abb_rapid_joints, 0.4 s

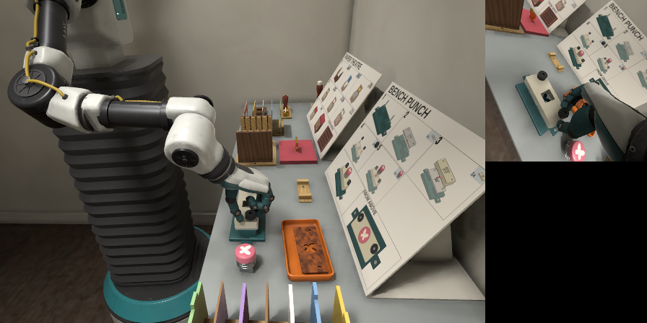R joints 3 49 80 71 -57 -40, 425 -497 69, -1 -1 -100, 90 43 -1, 26, tips 14 26 125, 23 67 125, 7 68 126, -10 40 66, -21 39 59. Torso joints 451. Base. Camera 439 -999 460, -3 88 -47, 100 0 -7
MoveAbsJ [2.9,49.1,80.2,71.4,-56.6,-40.2], vmax, fine, tool0;
g_MoveTo 26.3;
Set_thumb [14.4,26.3,124.6];
Set_index [23.5,67.4,125.1];
Set_middle [6.6,67.8,125.6];
Set_ring [-9.8,40.3,65.9];
Set_little [-21.4,39.1,59.3];
Set_torso [451.3];
Set_base [0.0,0.0,0.0];

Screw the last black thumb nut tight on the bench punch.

MoveAbsJ [25.0,43.3,54.8,74.9,-84.4,-85.7], vmax, fine, tool0;
g_MoveTo 18.5;
Set_thumb [15.4,32.3,124.6];
Set_index [23.6,66.2,125.2];
Set_middle [6.6,64.0,125.7];
Set_ring [-9.9,39.7,65.4];
Set_little [-20.9,39.0,58.8];
Set_base [-0.1,-0.1,0.0];
